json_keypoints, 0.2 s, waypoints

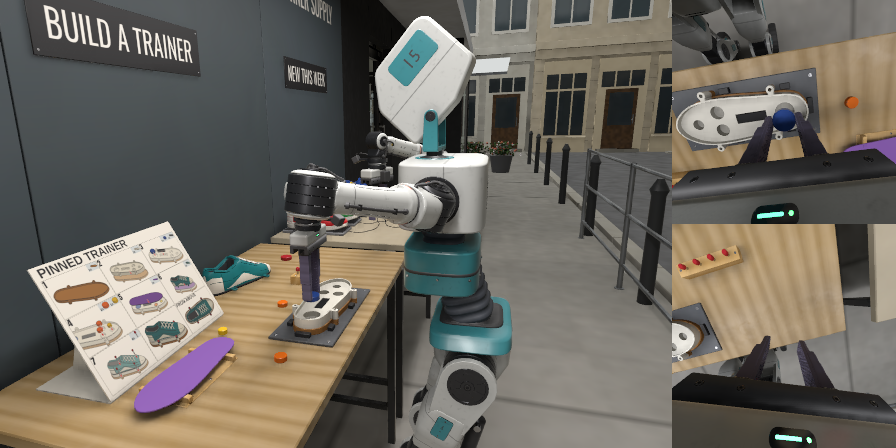R 301 -300 192, 0 0 -100, -38 -92 0, 51. L 346 220 100, 0 0 -100, 0 100 0, 42. Base. Camera -77 1210 526, 33 -92 -23, -94 -33 -3
{"right": {"points": [300.7, -300.4, 312.0, 314.5, -267.5, 192.1, 287.4, -332.7, 191.9]}, "left": {"points": [345.9, 220.1, 220.3, 345.8, 251.3, 100.4, 346.0, 189.6, 100.2]}, "base": [0.0, 0.0, 0.000]}

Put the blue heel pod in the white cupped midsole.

{"right": {"points": [300.7, -300.3, 312.1, 314.6, -267.3, 192.2, 287.3, -332.7, 192.0]}, "left": {"points": [345.2, 220.9, 216.8, 345.0, 247.2, 96.9, 345.4, 195.4, 96.7]}}
